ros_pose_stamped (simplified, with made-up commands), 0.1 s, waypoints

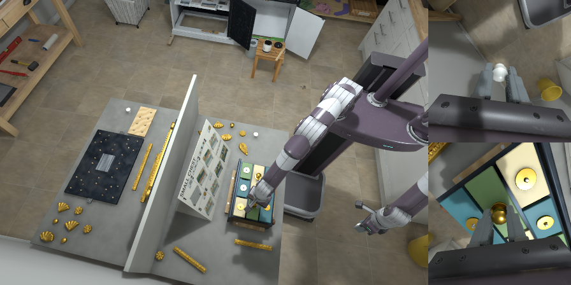R 503 -394 132, 1 0 -100, -25 -97 0, 26. L 478 52 202, 0 0 -100, -82 57 0, 26. Base. Camera 863 -513 1255, -47 -13 -87, -31 95 3
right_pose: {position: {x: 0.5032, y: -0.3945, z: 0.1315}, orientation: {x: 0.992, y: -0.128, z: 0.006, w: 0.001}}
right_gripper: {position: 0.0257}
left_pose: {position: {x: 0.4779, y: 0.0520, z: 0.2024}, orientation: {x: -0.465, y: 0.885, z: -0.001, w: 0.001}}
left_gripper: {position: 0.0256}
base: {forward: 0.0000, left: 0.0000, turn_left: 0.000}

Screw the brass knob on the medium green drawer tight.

right_pose: {position: {x: 0.5034, y: -0.3944, z: 0.1312}, orientation: {x: 0.992, y: -0.126, z: 0.006, w: 0.000}}
right_gripper: {position: 0.0358}
left_pose: {position: {x: 0.4780, y: 0.0522, z: 0.2024}, orientation: {x: -0.465, y: 0.885, z: 0.002, w: 0.000}}
left_gripper: {position: 0.0011}
base: {forward: -0.0002, left: 0.0000, turn_left: 0.000}
